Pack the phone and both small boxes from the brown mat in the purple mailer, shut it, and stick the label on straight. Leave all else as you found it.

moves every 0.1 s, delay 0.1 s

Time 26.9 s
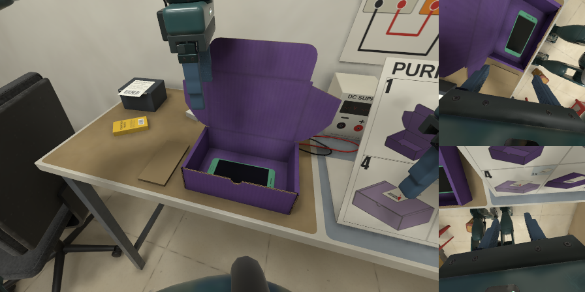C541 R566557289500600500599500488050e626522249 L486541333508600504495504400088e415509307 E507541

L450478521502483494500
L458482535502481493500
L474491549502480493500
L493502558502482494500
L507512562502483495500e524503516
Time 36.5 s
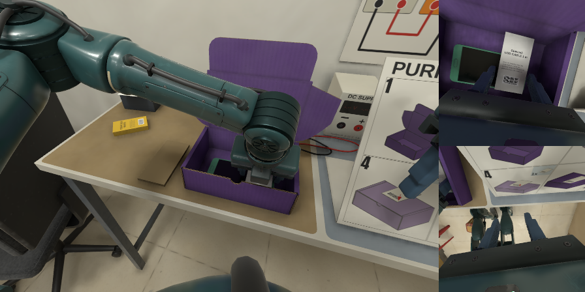C541 R566557289500600500599500488050e626522249 L520588325512591539596500472066e442519316 E507541

L490455504499503501500
L475463512499507501500
L458479520498512502500e448498492
L447492524497515502500e438507490
L446496525498516502500e440512487
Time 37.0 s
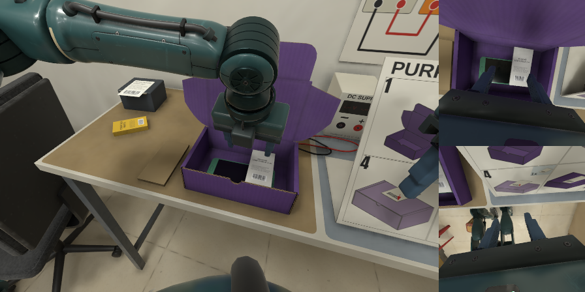C541 R566557289500600500599500488050e626522249 L512570328513592537594501465066e427513313 E507541

L446496525498516502500e444515484
L447496525498516502500e451515481
L446496525498516502500e456515479
L446496525498516502500e463516480
L446496526498516502500e469514481
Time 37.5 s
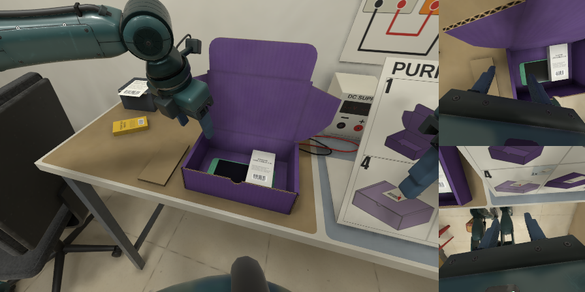C541 R566557289500600500599500488050e626522249 L481568342520594527578502437066e399521304 E507541

L447498527498516503500e477511484
L448501530499516503500e483511488
L449504532499516503500e490508493
L450506534499516502500
L451507534498516502500
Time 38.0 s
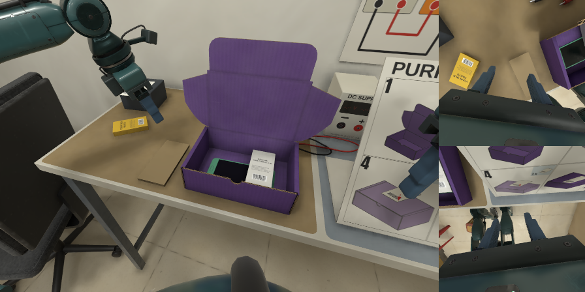C541 R566557289500600500599500488050e626522249 L453567357522596517557502418066e387527297 E507541

L454507533499515503500
L456507531499514503500
L465506525500512503500
L475504518500509502500
L487502510
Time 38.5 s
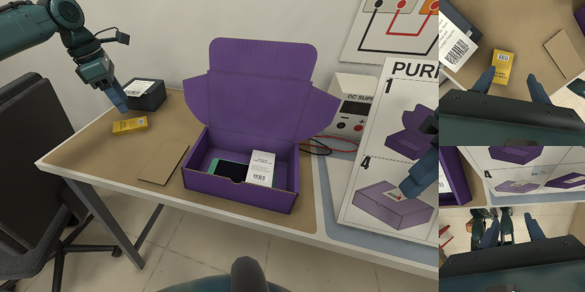C541 R566557289500600500599500488050e626522249 L430571372522597508534499406066e390531300 E507541

hold
L500500501
hold
L500500501500500500520
L499508501500499500500
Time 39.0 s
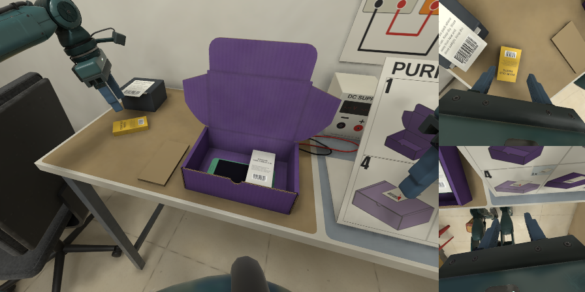C541 R566557289500600500599500488050e626522249 L426572375522597507530500405066e391531301 E507541

L497517501500498500500e497503498
L494526502500497500500
L494530502500497500500
L496531501
L498527501500499500500
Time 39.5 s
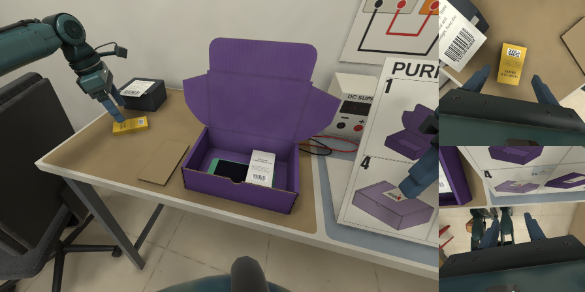C541 R566557289500600500599500488050e626522249 L424581376521597507533500406086e390534301 E507541

L499522501
L499518500
L499511500
L500505500
hold
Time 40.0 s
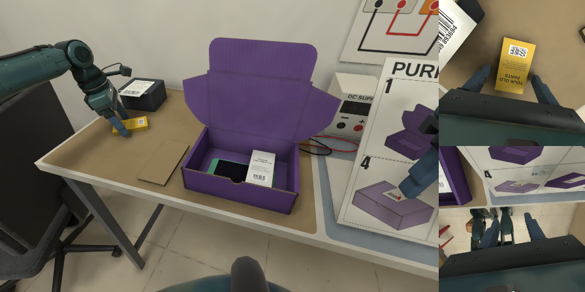C541 R566557289500600500599500488050e626522249 L424592376521597507534500406086e389538300 E507541

hold
L500499500500500500467
hold
hold
L500500500
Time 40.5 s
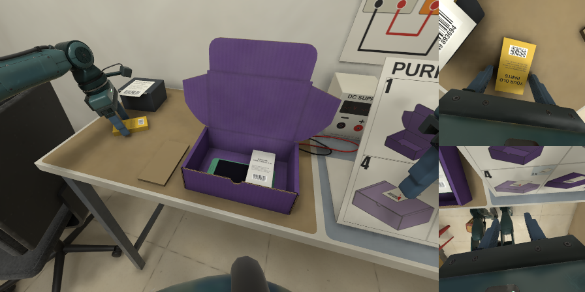C541 R566557289500600500599500488050e626522249 L424592376521597507534500406075e389538300 E507541

hold
hold
L500499500
L500490500500500500495
L500477500
L501461499e501484498
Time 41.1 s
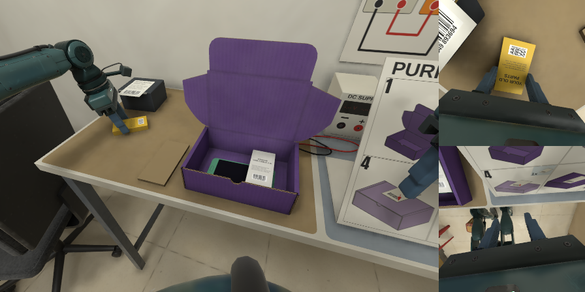C541 R566557289500600500599500488050e626522249 L424591376521597507534500406057e389538300 E507541

L503452497500499500500e503478500
L516457487500494500500
L532472475500488500500
L542487466499484500500
L546495463499483500500
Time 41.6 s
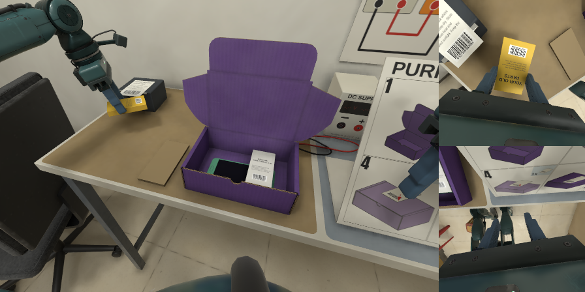C541 R566557289500600500599500488050e626522249 L430572371520597510542501409057e388530298 E507541

L547498463499483500500
L548498462499483500500e503489500
L548498462499482499500
L548498462499482499500
L547498463499482500500
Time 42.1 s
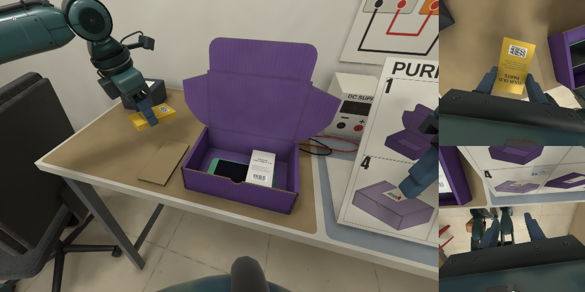C541 R566557289500600500599500488050e626522249 L455569352516597516569501427057e388526297 E507541

L548499464499482500500
L550500468499482500500e533483519
L552502474499482500500e541482521
L553505483500483500500e548484522
L551506491500484500500e550489520
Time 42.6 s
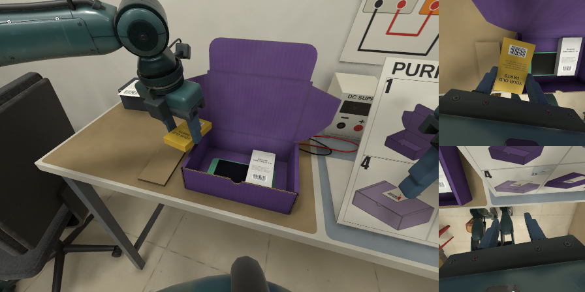C541 R566557289500600500599500488050e626522249 L478569336510597520587501450057e403518306 E507541

L542505495500486499500e542492514
L530504497500490499500
L517502499
L506501500500498500500
hold
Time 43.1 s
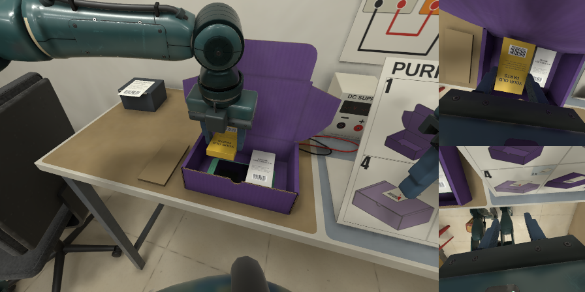C541 R566557289500600500599500488050e626522249 L499571332506597522596501472057e422514312 E507541

hold
L497510500500501499500
L496522500
L496533500
L499536500
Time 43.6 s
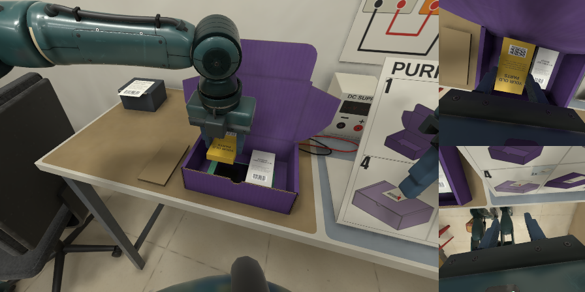C541 R566557289500600500599500488050e626522249 L499575332506597522596500472057e421517313 E507541

L499533500
L500524500500501500500
L500513500
hold
hold
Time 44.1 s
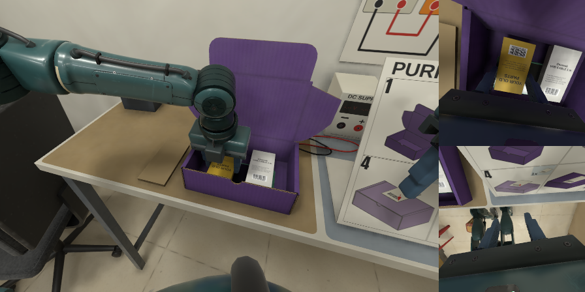C541 R566557289500600500599500488050e626522249 L499589332507597522596500471057e422524315 E507541

L500500500
hold
hold
hold
L500500500500500500512
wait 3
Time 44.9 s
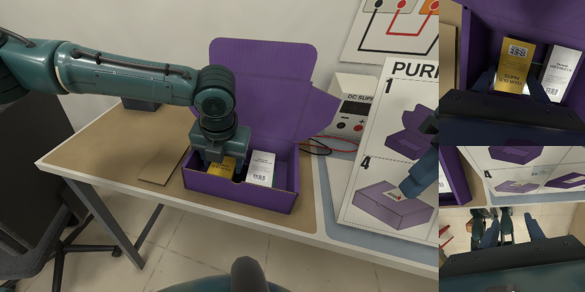C541 R566557289500600500599500488050e626522249 L499589332507597522596500471065e421524315 E507541

R499500500
R490495503500495500500 L500491500
R479489506500489500500 L500480500
R466481512500482500500 L498465500499500500500
R458475518500477500500 L496454499498502501500
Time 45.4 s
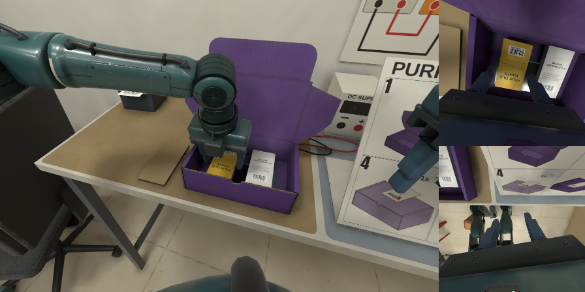C541 R560554291500600500600500499050e624520253 L499584332507597522596500471069e421522315 E507541

R461471530500473500500 L486450498495509502500
R471472541500472501500e467482537 L474455495492516504500e481485488
R482475551502471502500e472485527 L465457495489522506500e477488487
R493480556504472503500e479489518 L462458496489526506500e481491489
R505489559508475506500e491501511 L464456502491529505500e485493491
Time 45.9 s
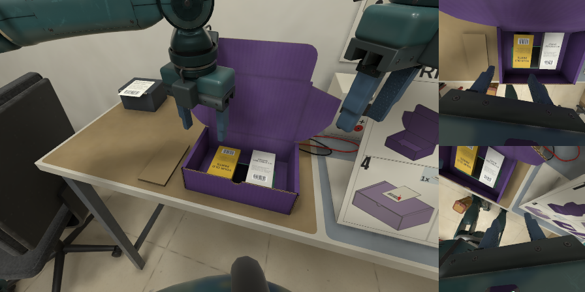C541 R545540311499600501589501546050e609509273 L487560330504600508585501448069e414514309 E507541

R513499557512479508500e503513506 L470455510495531504500e492492492
R516504547512484508500e508517502 L478459523499534500500e498491494
R513504533509489507500e508514500 L486465534502535496500e502490496
R508503519506495504500 L495479543505531491500e504498501
L504493547506525488500e506508507
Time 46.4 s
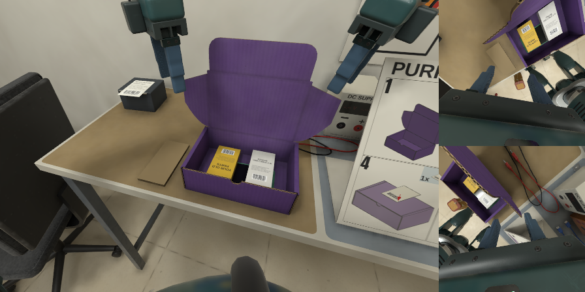C541 R550539333486598513571501570050e608513277 L475540338504600501548498412069e410510306 E507541

R501501502501500500500 L508503542506518488500e506513509
L507505531505512491500
L505504518503506495500
hold
hold
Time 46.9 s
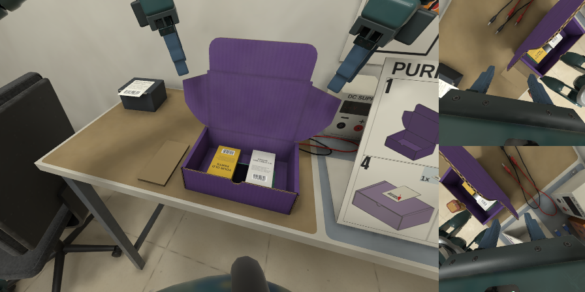C541 R551540335484598515570500571050e608514276 L477539356522597504519500402069e412514309 E507541

hold
hold
R499500501 L500500502
R499500503 L499500503 B498499500
R498500505 L499500505 B495498500
R498500506 L498500507 B493496501
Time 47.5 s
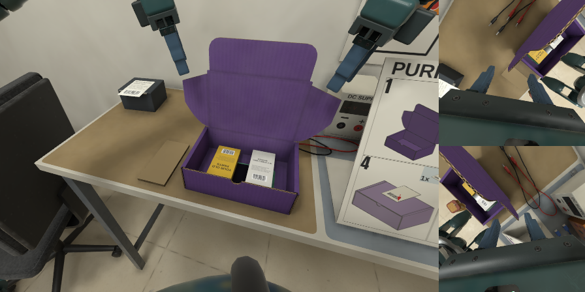C541 R551540335484598516570500571050e608514277 L477540357522597504520500402069e413514309 E507541

R497499508 L498499509 B491495501
R497500511 L497500511 B490495501
R496500512 L497500513 B488495500
R495500513 L495500514 B487494501
R496500514 L496500515501501500500 B486493501
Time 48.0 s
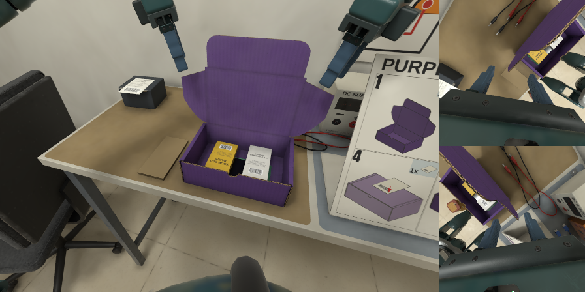C541 R549540340484598515570500571050e605514280 L476540362522597504520500402069e415514310 E507541

R496500516 L496499516 B486492501
R495500515 L496499516 B486492501
R495500515 L496500516 B486493501
R495500515500501501500 L495501516 B486493501
R495500514 L496500515 B486493501
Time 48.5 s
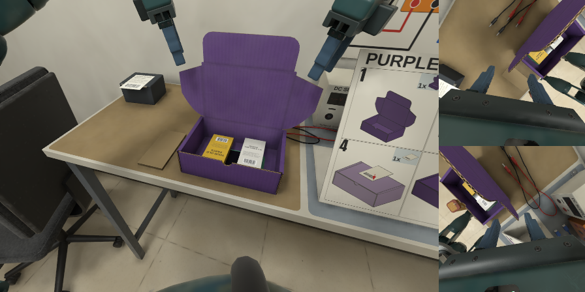C541 R547540348484598515570500571050e599513285 L473539370522597504519500402069e420515312 E507541

R496500513 L496500514 B487493501
R497500512 L497500512 B489495500
R497500511 L496500511 B490495500
R497501509 L498500510 B492496501
R498500506 L498499507 B493497501
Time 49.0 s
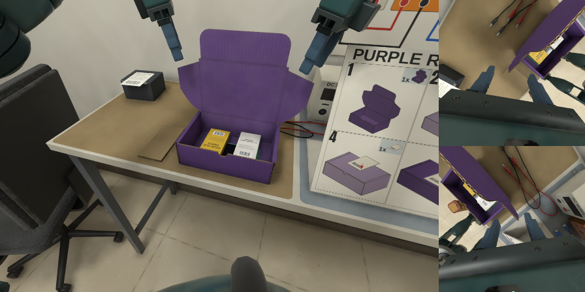C541 R545540354484597515571501571050e594513288 L471540377522597504519500402069e427514313 E507541

R498500504 L499500505 B496498500
R498500503e498496499
hold
hold
hold
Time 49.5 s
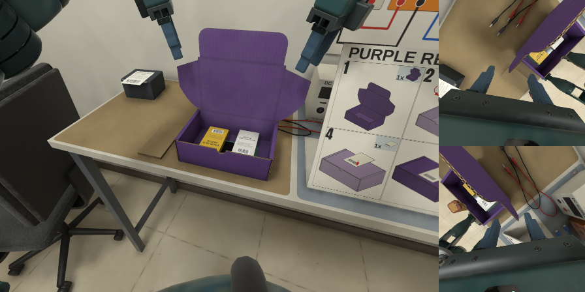C541 R544540357484597516571501571050e592512289 L471540379522597504519500402069e429514314 E507541

hold
R501502500500500500496 L500501499500500500478
R503511497 L500507496
R505521496500501499500 L500515493500499500500
R503527499 L503523495
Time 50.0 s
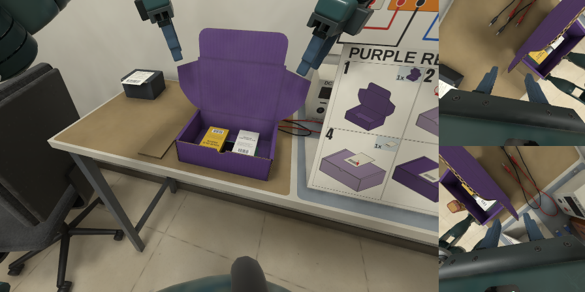C541 R545541356484597516571500571046e593513289 L471541378522597504519500402056e428515314 E507541

R498530503500500500500 L505528499
R496527504 L506527501
R496530504 L505523502
R496528503 L503514502
hold
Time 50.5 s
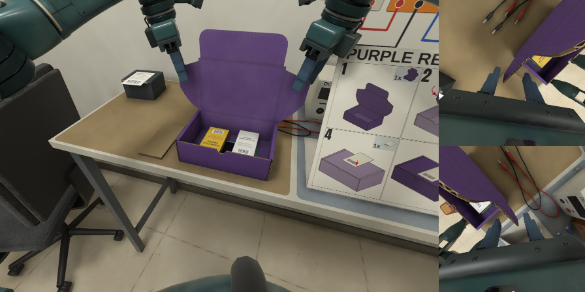C541 R545553357487598516571497570046e596517290 L473554378522597505520501402047e422522315 E507541

L501499500
R499497499
hold
hold
R500500500
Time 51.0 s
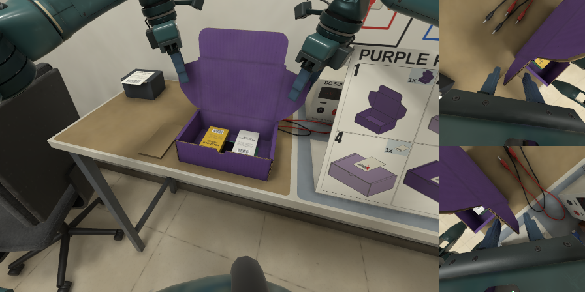C541 R544556357485598516571500570046e596520290 L473554377522597505520500402047e422522315 E507541

R500500501 L499501501
hold
L500501501
hold
hold
R498500498500502500460 L501500497500499500460
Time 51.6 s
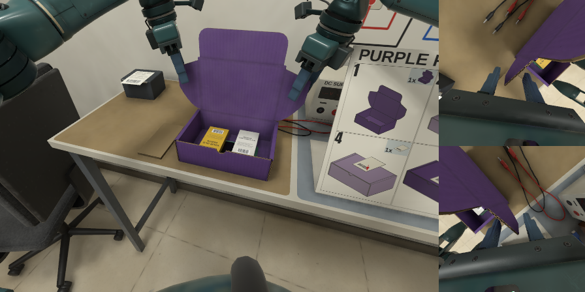C541 R544556357484597516571500570046e596520290 L473555378522597505520500402047e422523315 E507541

R496500495500503500460 L501500494500497500460
R495500494500503500460e501496498 L501499492500497500460
R495500494500503500466e501494497 L501499492500497500467
R495500494500503500500e501496498 L503499492499497500500
R495499495500504500500 L502500492499496500500
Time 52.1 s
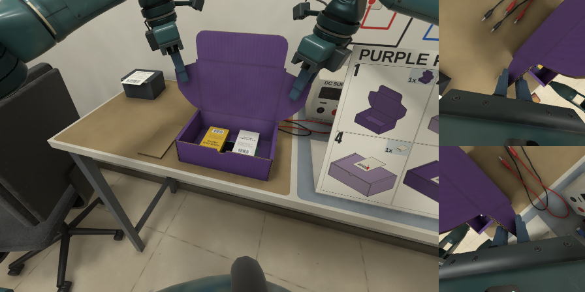C541 R542556355485597517574500567012e596519289 L474554375522597506524500403012e419523314 E507541

R496499496500504500500 L501500494500496500500
R498500497500504500500 L498501496500496500500
R499500497500505500500 L499501497500495500500
R498500497500507500500 L500501497500493500500e495497497
R497500497500512500500 L501501496500488500500
